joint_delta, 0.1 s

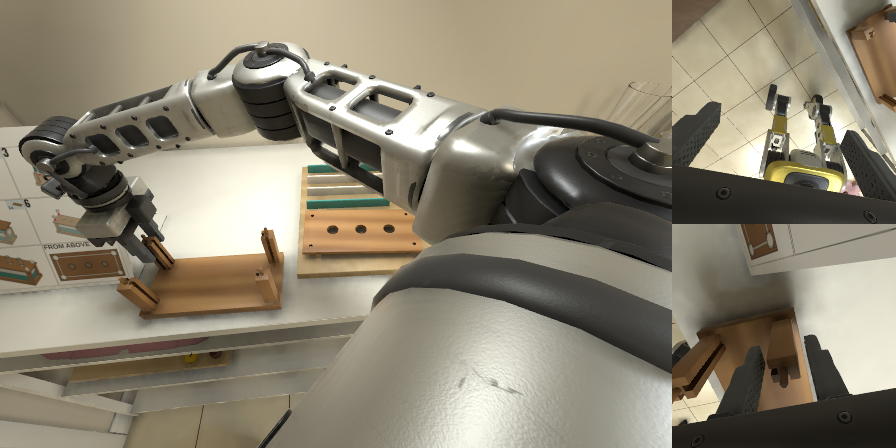R joints 89 10 -104 59 -84 78 3, 546 -60 937, -1 -1 -100, 72 -70 0, 38. L joints 145 40 -112 101 132 -99 56, 366 171 1254, 0 0 -100, 0 -100 0, 110. Torso joints 460. Base. Head -49 48. Camera 92 -60 1331, 44 -51 -74, -76 -65 0

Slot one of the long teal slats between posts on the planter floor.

R541543514560513531514500 L500499500500500500500500
